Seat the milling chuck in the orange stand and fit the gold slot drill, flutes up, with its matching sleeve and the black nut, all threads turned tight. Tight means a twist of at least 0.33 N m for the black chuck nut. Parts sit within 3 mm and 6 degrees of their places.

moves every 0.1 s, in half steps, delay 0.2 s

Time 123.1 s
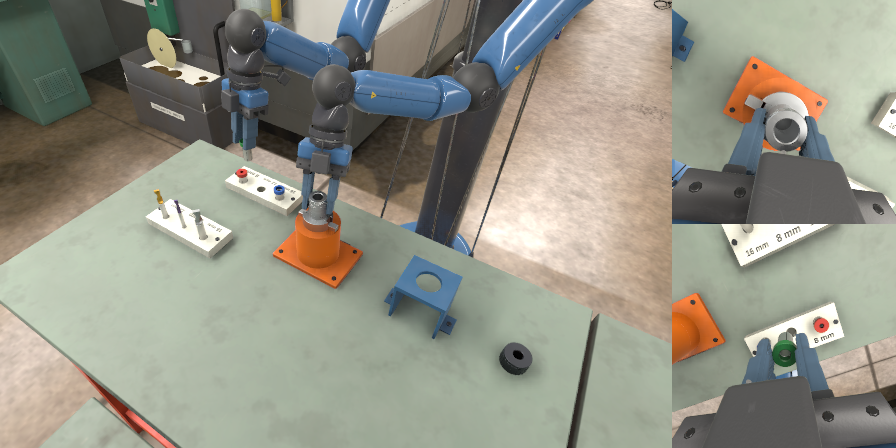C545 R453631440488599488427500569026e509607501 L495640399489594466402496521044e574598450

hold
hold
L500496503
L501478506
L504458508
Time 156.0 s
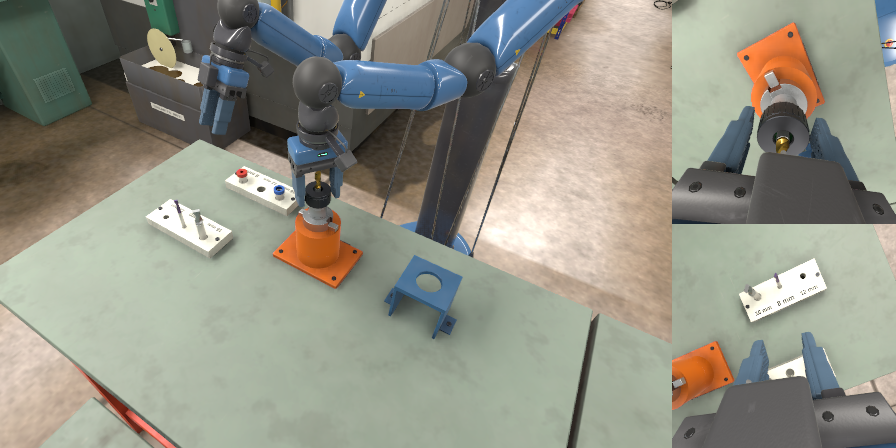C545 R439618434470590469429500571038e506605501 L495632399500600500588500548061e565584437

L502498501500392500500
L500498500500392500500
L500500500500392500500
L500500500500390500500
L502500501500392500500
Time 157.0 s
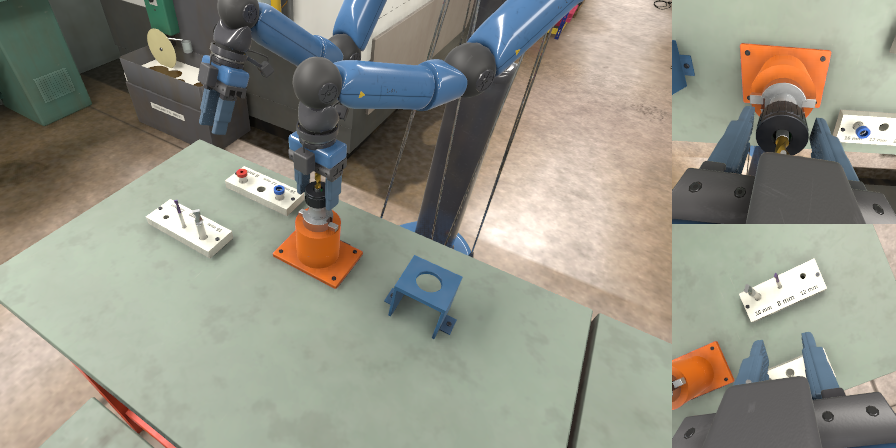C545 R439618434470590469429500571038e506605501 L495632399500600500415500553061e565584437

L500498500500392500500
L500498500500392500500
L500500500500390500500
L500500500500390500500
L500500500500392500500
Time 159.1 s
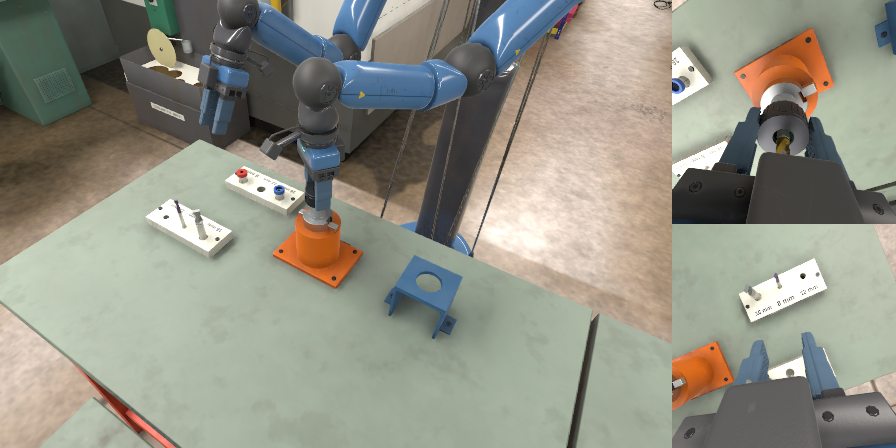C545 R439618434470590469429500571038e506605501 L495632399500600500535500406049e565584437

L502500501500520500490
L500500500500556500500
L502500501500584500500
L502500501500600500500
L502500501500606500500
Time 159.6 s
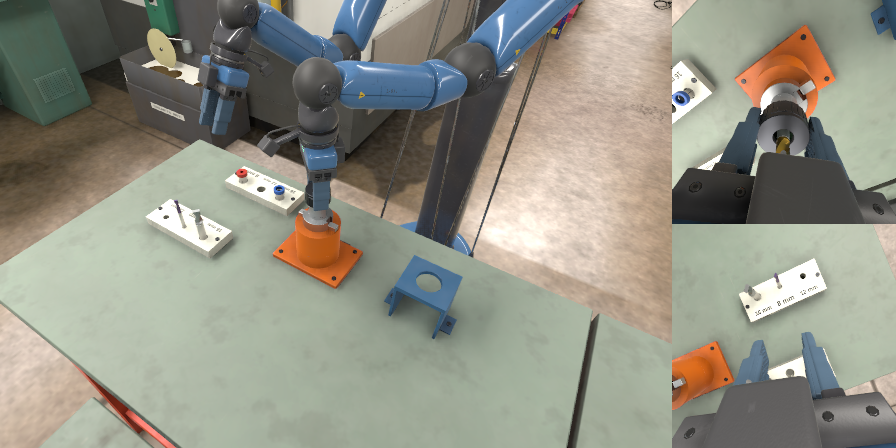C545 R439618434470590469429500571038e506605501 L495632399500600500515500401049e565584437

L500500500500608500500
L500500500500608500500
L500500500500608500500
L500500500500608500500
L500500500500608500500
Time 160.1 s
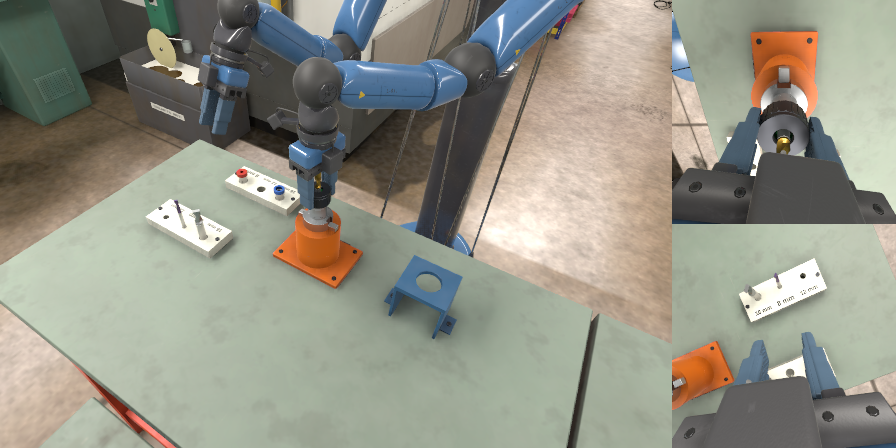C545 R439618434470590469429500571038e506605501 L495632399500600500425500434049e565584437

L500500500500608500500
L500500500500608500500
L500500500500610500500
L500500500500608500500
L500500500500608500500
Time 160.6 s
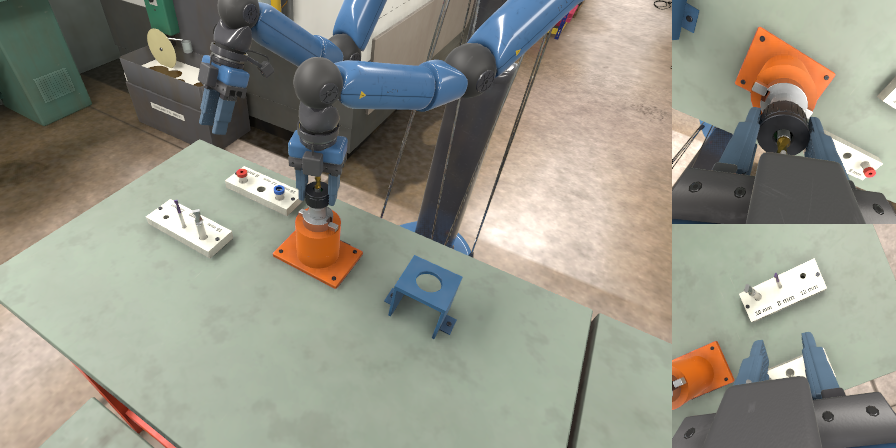C545 R439618434470590469429500571038e506605501 L495633399500600500405500532049e565584437

L500500500500608500500
L499500502500608500500
L499500502500608500500
L499500502500610500500
L499500502500608500500
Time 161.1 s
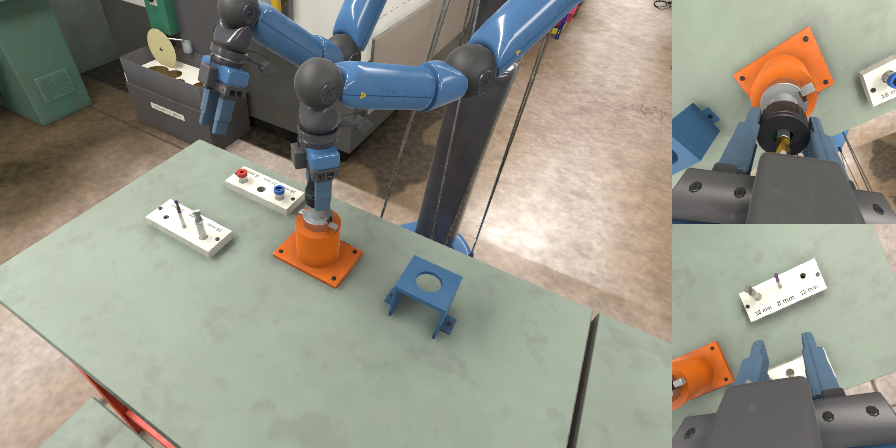C545 R439618434470590469429500571038e506605501 L495633399500600500469500595049e565584437

L499500502500608500500
L499500502500610500500
L499500502500608500500
L499500502500608500500
L499500502500608500500
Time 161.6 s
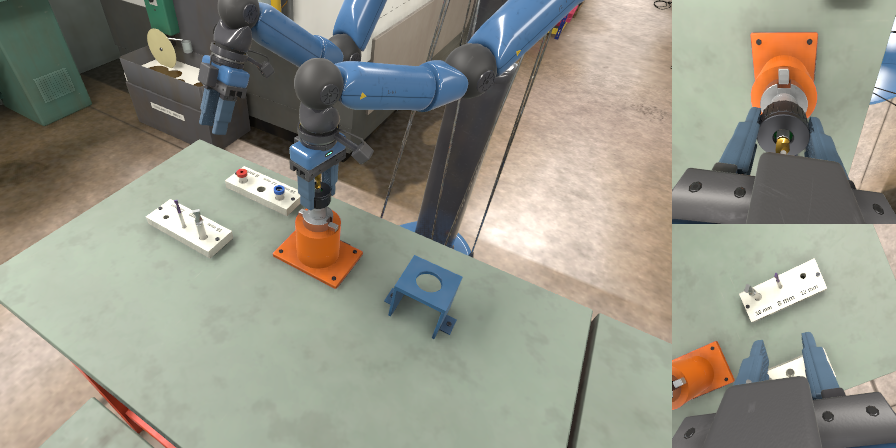C545 R439618434470590469429500571038e506605501 L495633399500600500575500567049e565584437

L499500502500608500500
L500500503500608500500
L500500503500610500500
L500500503500598500500
L500500503500574500500
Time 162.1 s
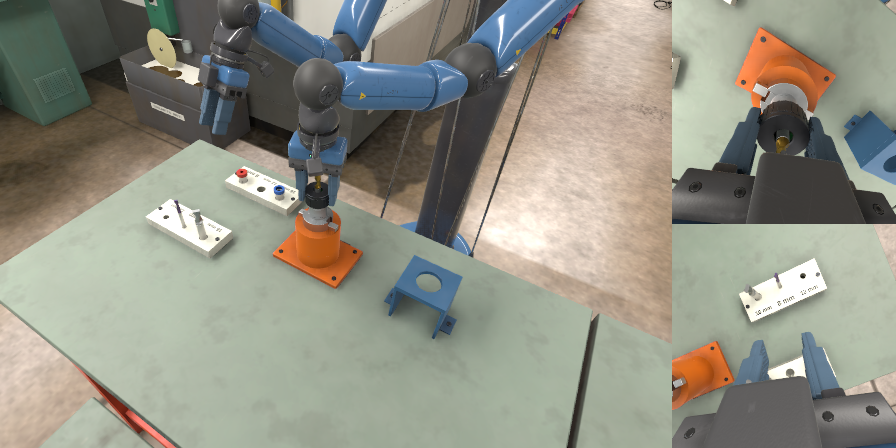C545 R439618434470590469429500571038e506605501 L495633399500600500595500469049e565584437

L500500503500548500500
hold
L500500503500504500500
hold
hold
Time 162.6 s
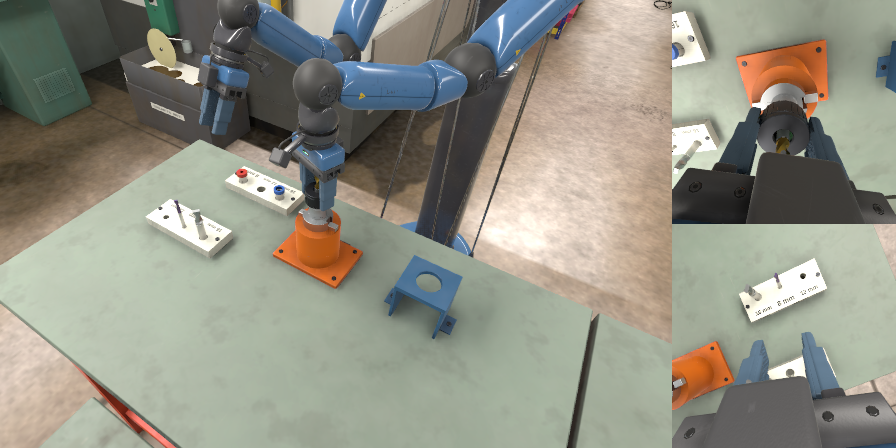C545 R439618434470590469429500571038e506605501 L495633399500600500561500421049e565584437

L500500503500500500512
hold
hold
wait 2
L500498500
L501498498500478500500
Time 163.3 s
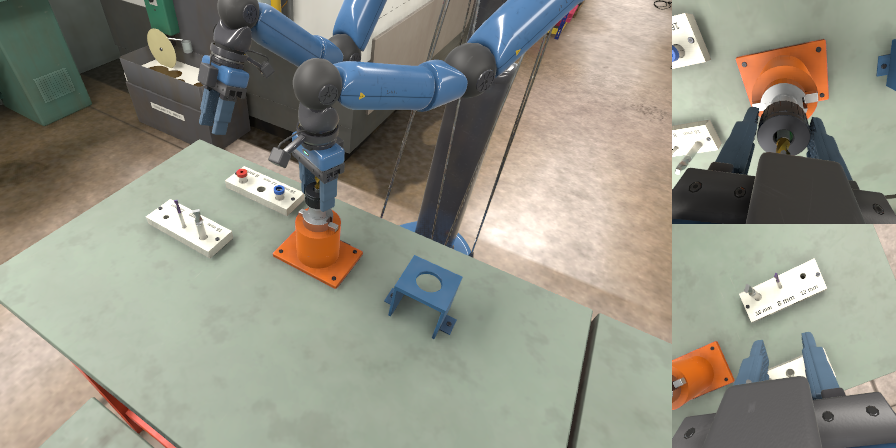C545 R439618434470590469429500571038e506605501 L495633399500600500560500420060e565584437

L501500498500444500500
L500500500500416500500
L500500500500400500500
L500498500500394500500
L502500501498392499500
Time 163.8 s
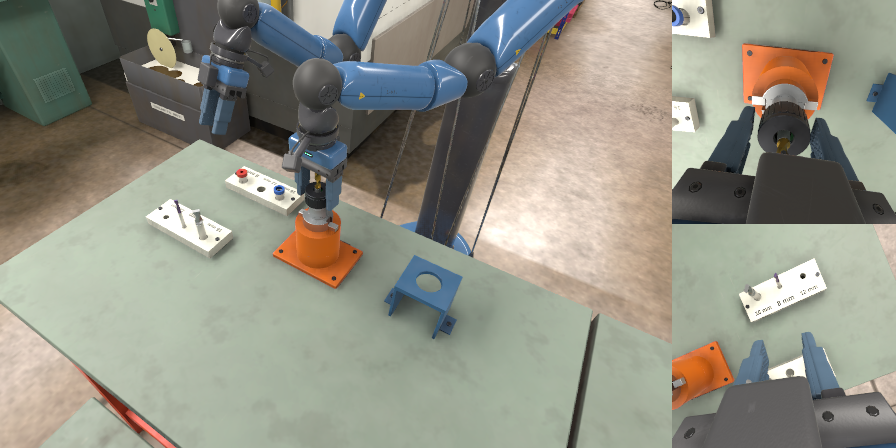C545 R439618434470590469429500571038e506605501 L495633399500600500586500449061e565584437

L502500501498392499500
L500500500500392500500
L500498500500392500500
L500498500500392500500
L500500500500392500500
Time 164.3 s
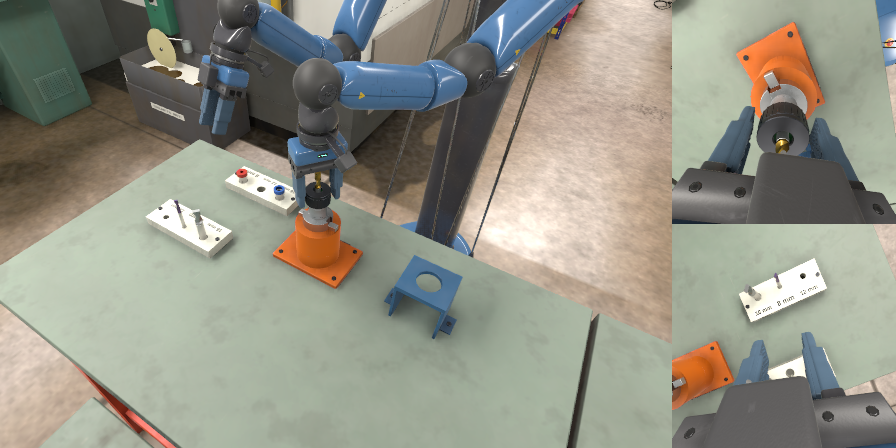C545 R439618434470590469429500571038e506605501 L495633399500600500588500548061e565584437

L502500501500392500500
L502500501500392500500
L500500500500390500500
L500500500500392500500
L500498500500392500500
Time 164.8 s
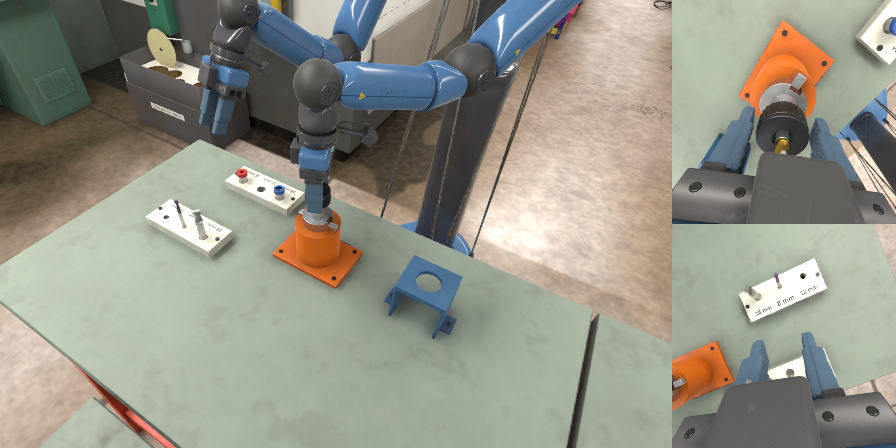C545 R439618434470590469429500571038e506605501 L495633399500600500503500600061e565584437

L502498501500392500500
L500500500500392500500
L500500500500392500500
L500498500500392500500
L502500501500392500500
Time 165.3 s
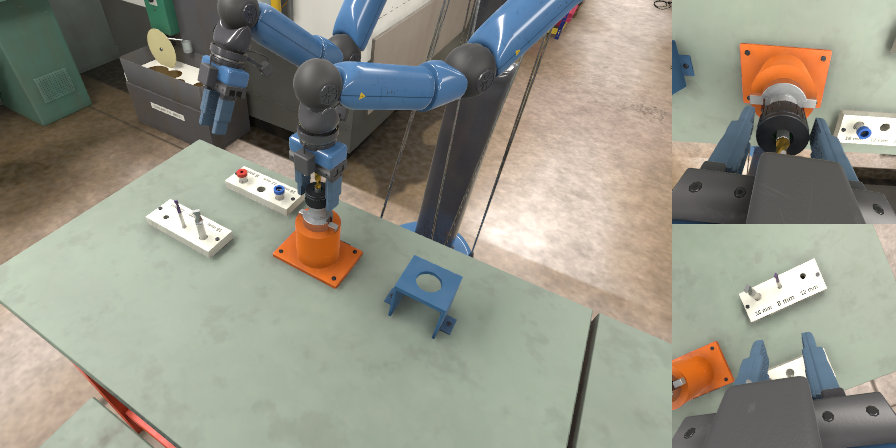C545 R439618434470590469429500571038e506605501 L495633399500600500415500553061e565584437

L502500501500392500500
L500500500500392500500
L500500500500392500500
L500500500500390500500
L500500500500390500500
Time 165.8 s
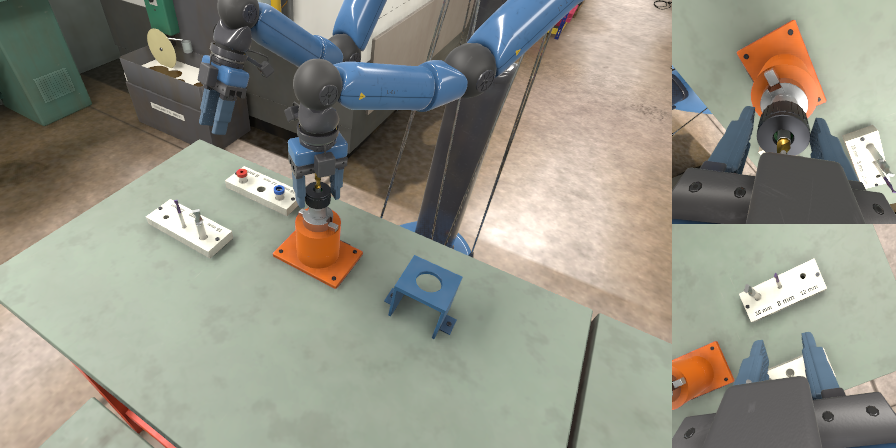C545 R439618434470590469429500571038e506605501 L495633399500600500412500453061e565584437

L500498500500392500500
L502498501500392500500
L502500501500404500500
L500500500500426500500
L500498500498452499500
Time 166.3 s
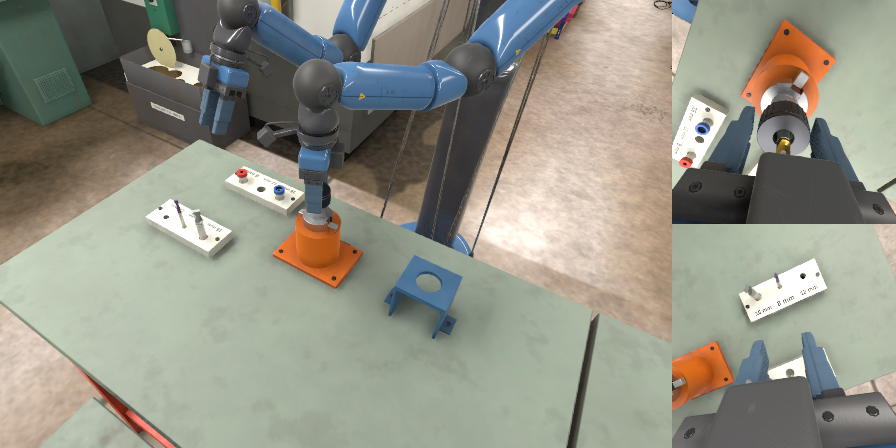C545 R439618434470590469429500571038e506605501 L495633399500600500496500400061e565584437

L500498500498480499500
L502500501500496500500
hold
hold
hold
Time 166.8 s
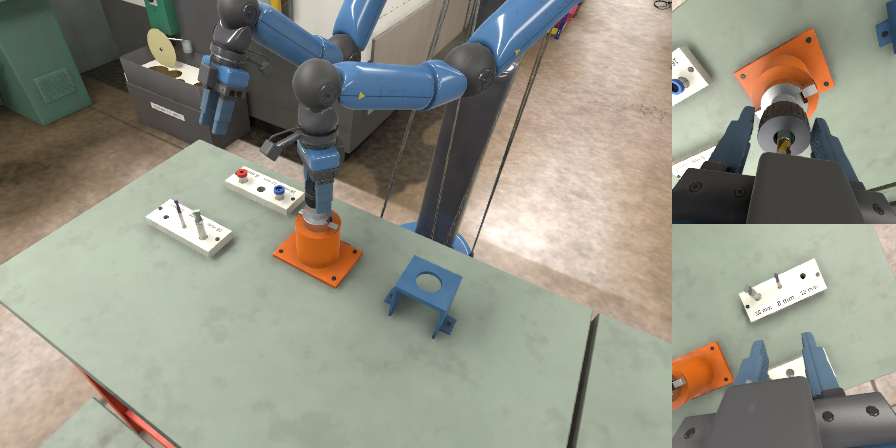C545 R439618434470590469429500571038e506605501 L495633399500600500535500406061e565584437

L500500500500500500460
L500500500500500500460
L500498500500500500460
L500498500500500500460
L499498502500500500490
L499498502500500500490
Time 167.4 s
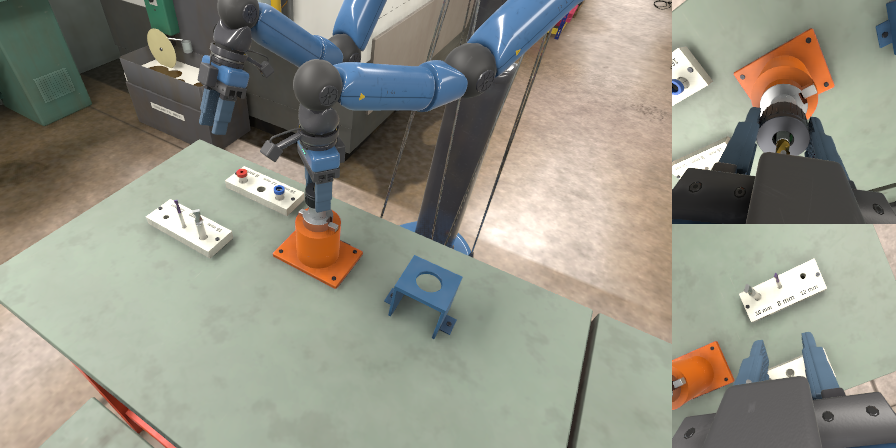C545 R439618434470590469429500571038e506605501 L495633399500600500535500406049e565584437

L499498502500506500490
L500498500500538500500
L500498500500572500500
L500498500500594500500
L499498502500604500500
L499498502500606500500
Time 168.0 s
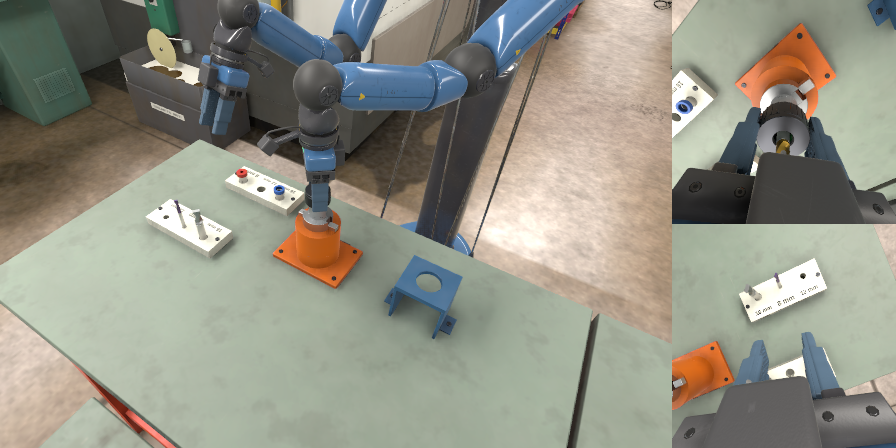C545 R439618434470590469429500571038e506605501 L495633399500600500507500400049e565584437

L500498503500608500500
L500498503500610500500
L500498503500608500500
L500498503500608500500
L502498501500608500500
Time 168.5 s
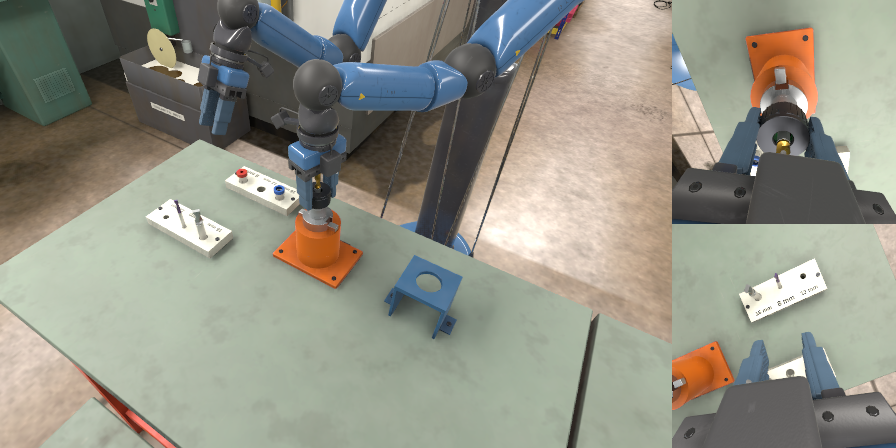C545 R439618434470590469429500571038e506605501 L495633399500600500425500434049e565584437

L502498501500608500500
L500498503500608500500
L500498503500608500500
L500498503500608500500
L500498503500610500500
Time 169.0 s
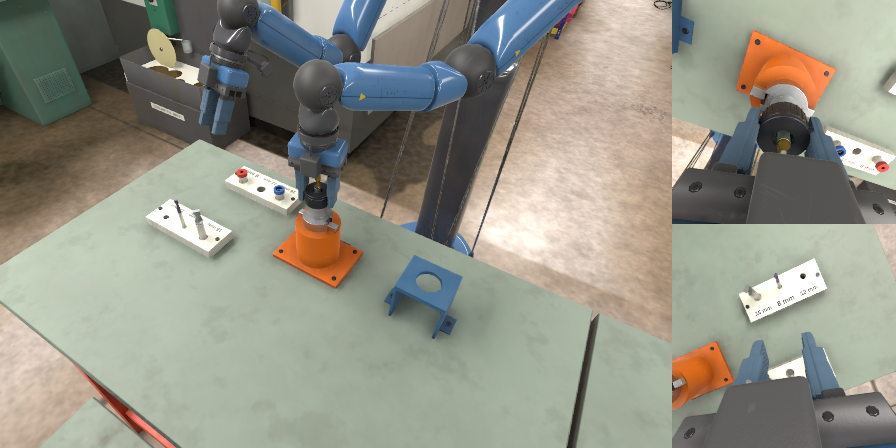C545 R439618434470590469429500571038e506605501 L495633399500600500409500541049e565584437

L502498501500610500500
L502498501500608500500
L502498501500608500500
L502498501500608500500
L502498501500608500500
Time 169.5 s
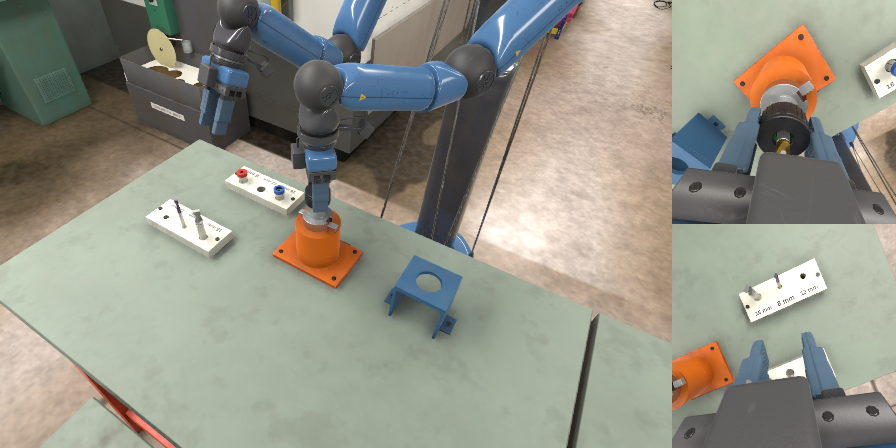C545 R439618434470590469429500571038e506605501 L495633399500600500491500600049e565584437

L502498501500608500500
L502498501500608500500
L502498501500608500500
L502498501500608500500
L502498501500608500500
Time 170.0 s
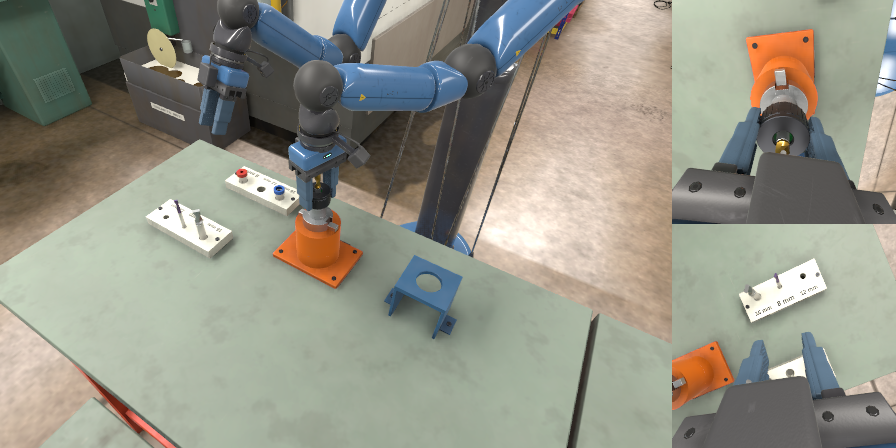C545 R439618434470590469429500571038e506605501 L495633399500600500581500558049e565584437

L502498501500608500500
L500498500500608500500
L500498500500606500500
L502498501500586500500
L500498503500562500500
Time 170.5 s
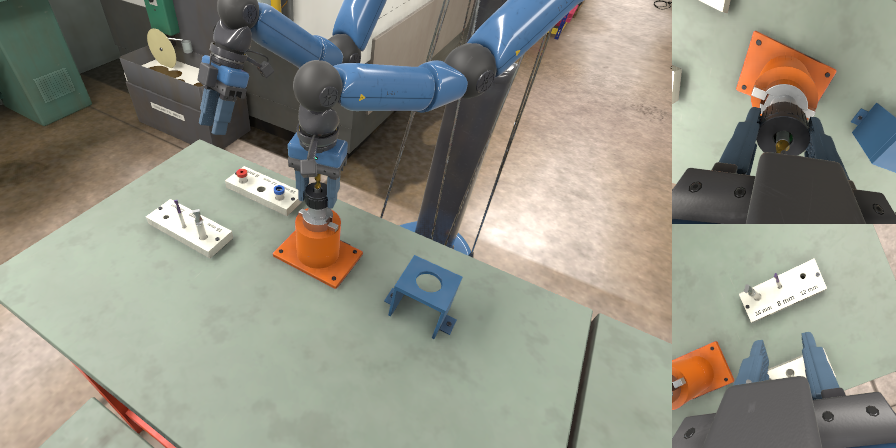C545 R439618434470590469429500571038e506605501 L495634399500600500595500469049e565584437

L500498503500534500500
hold
hold
L502498501500500500512
hold
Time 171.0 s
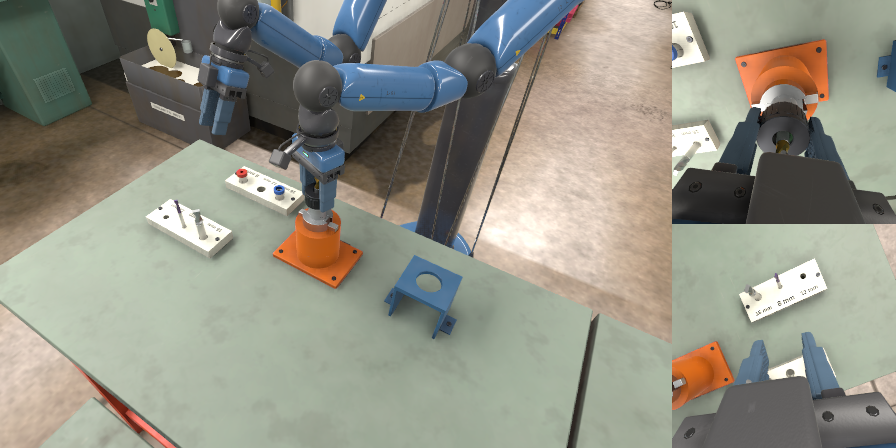C545 R439618434470590469429500571038e506605501 L495634399500600500561500421049e565584437

hold
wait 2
L500500500
L500500500500494500500
L500500500500464500500
L500500500500430500500
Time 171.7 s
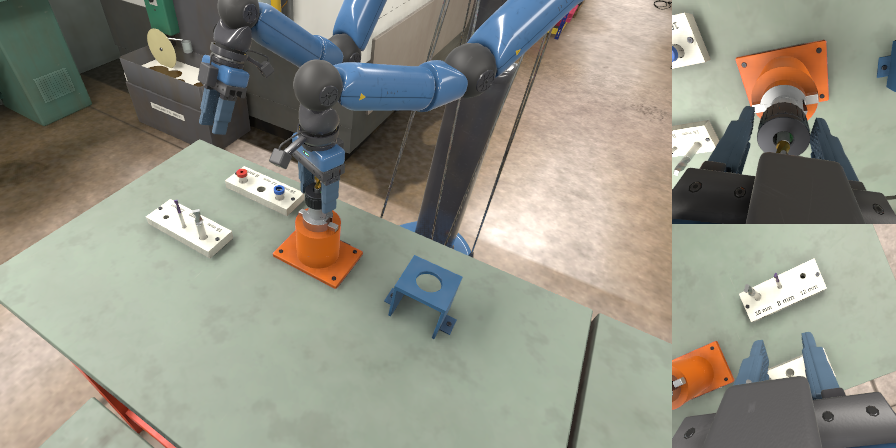C545 R439618435470590469429500571038e506605501 L495633399500600500561500421061e565584437

L500500500500408500500
L500498500500398500500
L502498501500394500500
L502500501500394500500
L500500500500394500500
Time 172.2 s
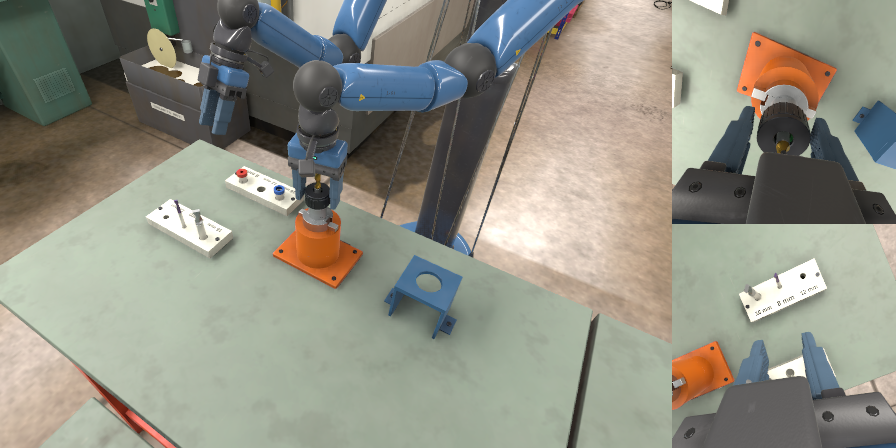C545 R439618434470590469429500571038e506605501 L495634399500600500594500466061e565584437

L500500500500394500500
L500500500500394500500
L500500500500394500500
L500498500500394500500
L502498501500394500500
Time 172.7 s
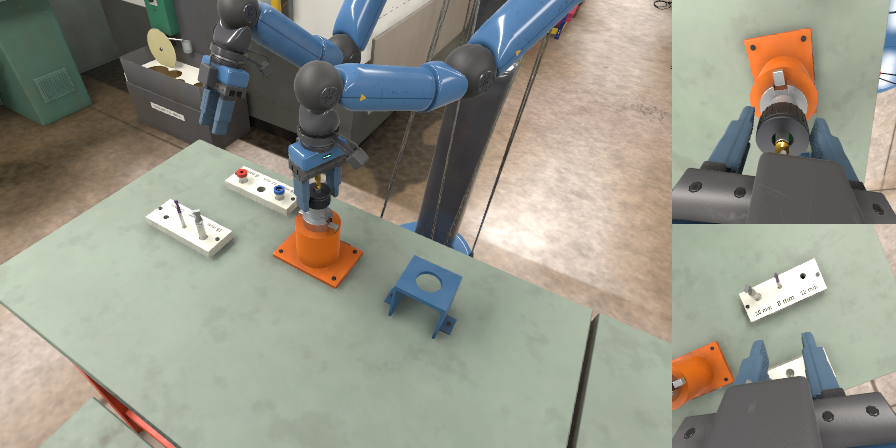C545 R439618434470590469429500571038e506605501 L495634399500600500571500570061e565584437

L502500501500394500500
L500500500501394498500
L500500500501394498500
L500500500500394500500
L502500501500394500500
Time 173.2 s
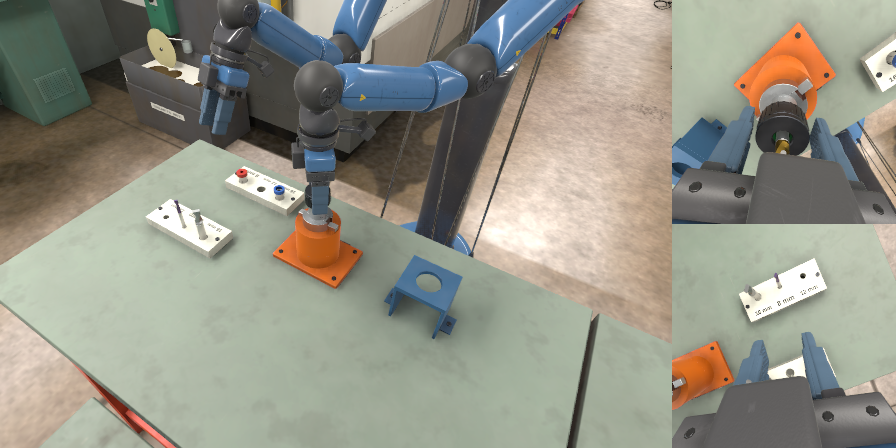C545 R439618434470590469429500571038e506605501 L495634399500600500487500599061e565584437

L500498500500394500500
L500498500500394500500
L500500500500396500500
L502500501500414500500
L502500501500440500500
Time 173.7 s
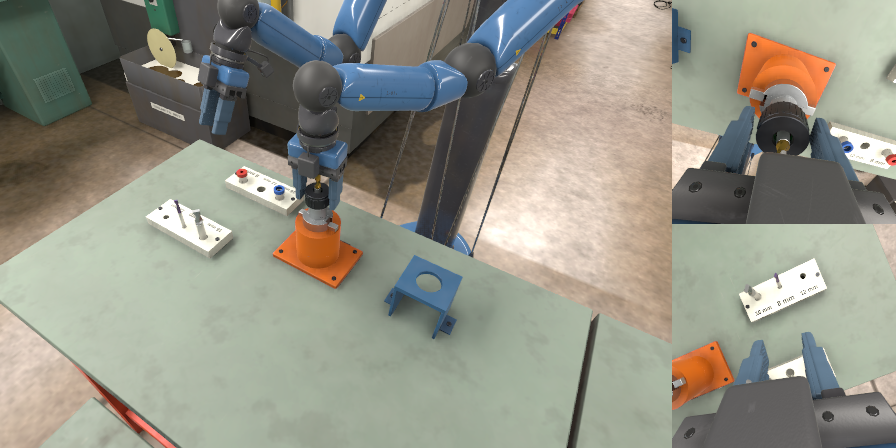C545 R439618434470590469429500571038e506605501 L495634399500600500405500531061e565584437

L500500500500468500500
hold
L500498500
L500498500500500500500
hold
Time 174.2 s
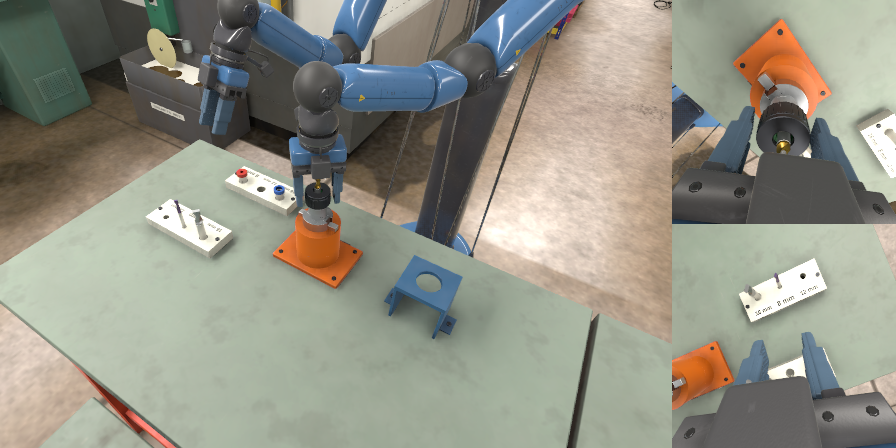C545 R439618434470590469429500571038e506605501 L495634399500600500402500482061e565584437

L502500501500500500460
L502500501500500500460
L500498500500500500460
L500498500
L500500500500500500460
L500500500500500500490
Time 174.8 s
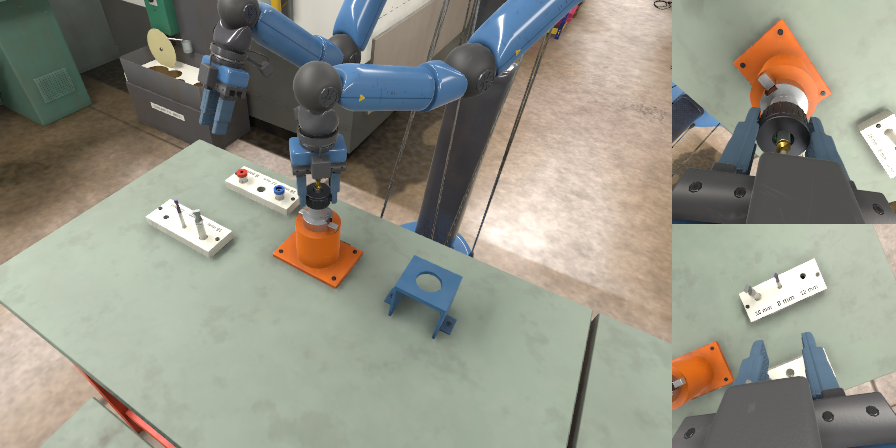C545 R439618434470590469429500571038e506605501 L495634399500600500402500482050e565584437

L500500500499506502490
L500500500499534502490
L500500500500564500500
L500500500500584500500
L500500500499594502500
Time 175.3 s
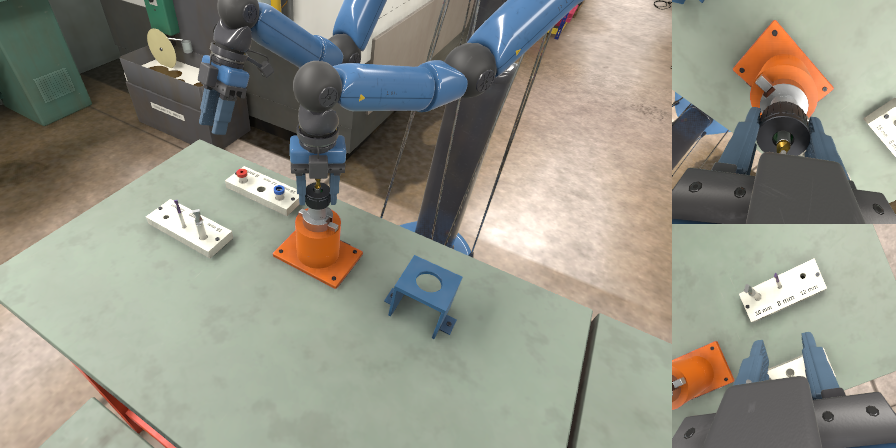C545 R439618434470590469429500571038e506605501 L495634399500600500400500501049e565584437

L500500500499596502500
L500500500500596500500
L499500502500598500500
L499500502500598500500
L499500502500598500500
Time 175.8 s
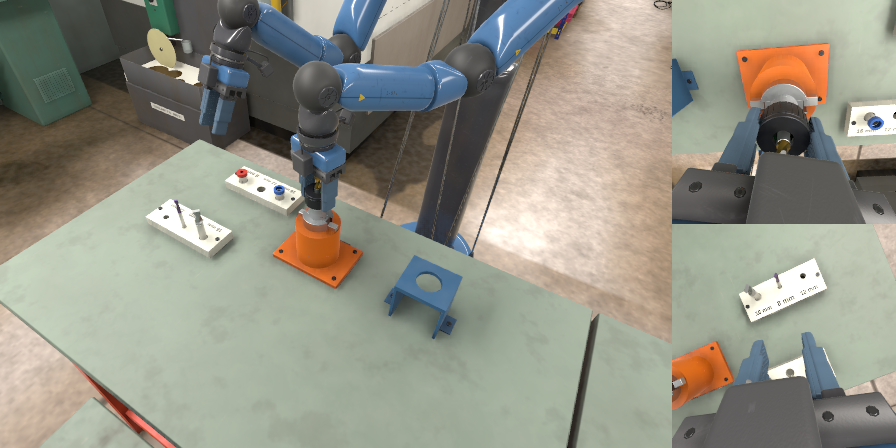C545 R439618434470590469429500571038e506605501 L495634399500600500431500573049e565584437

L499500502502598501500
L499500502502598501500
L499500502502598501500
L499500502502598501500
L500500503500598500500
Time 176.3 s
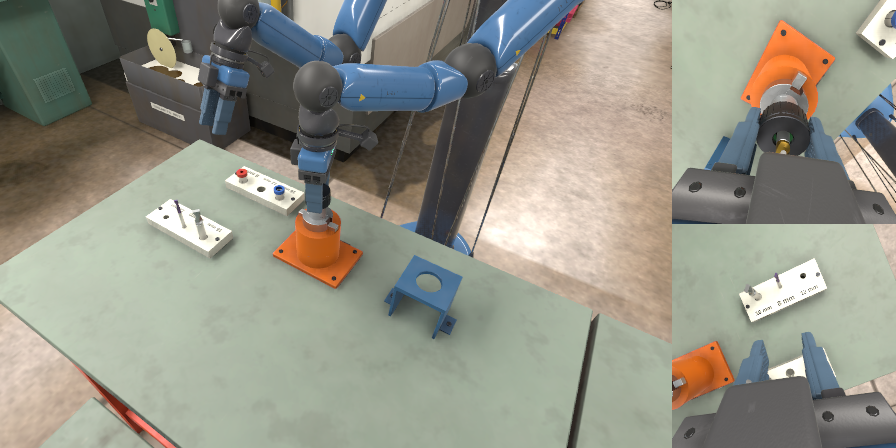C545 R439618434470590469429500571038e506605501 L495634399500600500528500596049e565584437

L500500503500598500500
L500500503500594500500
L500500503500578500500
L500500503501556498500
L500500503501530498500
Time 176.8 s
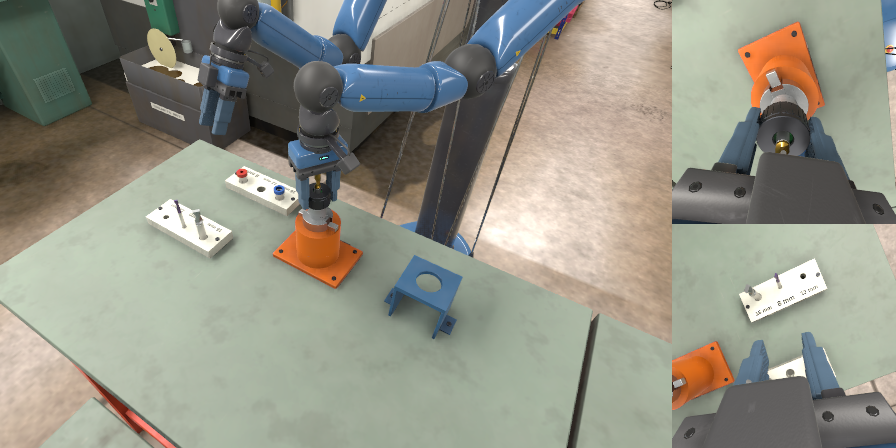C545 R439618434470590469429500571038e506605501 L495634399500600499590500544049e565584437

hold
hold
L500500503501530498500
L500500503501562498500
L500500503501578498500
